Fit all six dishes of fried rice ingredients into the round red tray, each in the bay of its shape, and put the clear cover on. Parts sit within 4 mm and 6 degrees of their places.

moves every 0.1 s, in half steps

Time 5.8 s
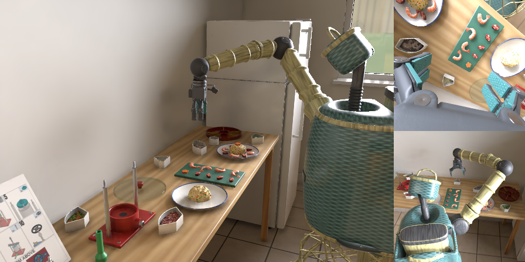C518 R503613656501600499485499401112e608538714

hold
B500500495
B500500481
B500500463
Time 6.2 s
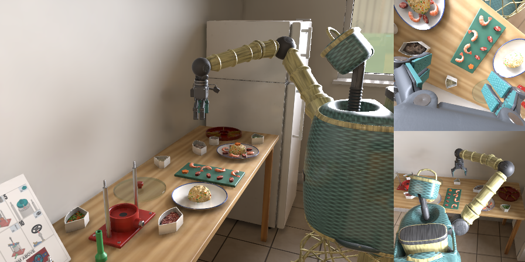C518 R507613661501600500481500402111e612538715

R505498503 B500500449
B500500441
B500500441
B500500446
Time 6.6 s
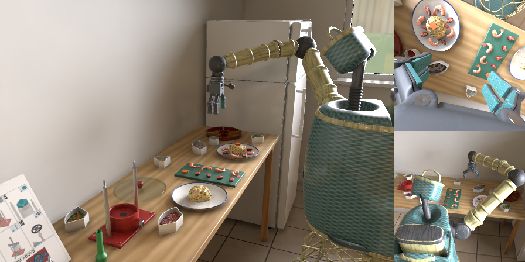C518 R525613683500600499466499406111e639538720

B500500458
B500500474
hold
R495500497
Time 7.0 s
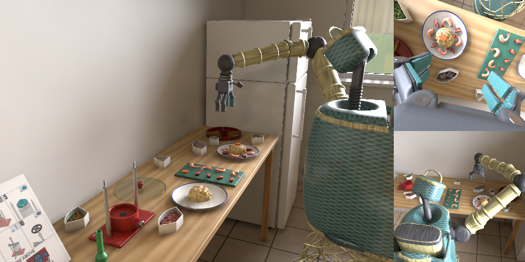C518 R536613694500600499458499409111e653538721

hold
hold
hold
R499500506500500500468
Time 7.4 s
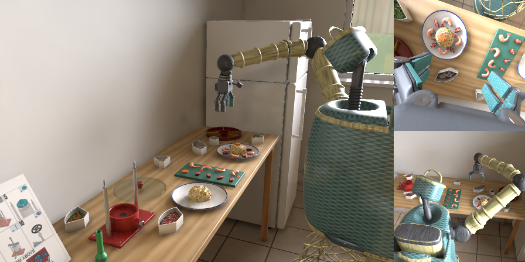C518 R535613694500600499458499409111e652538721

R497500515
R494506530
R490514543
R488534560
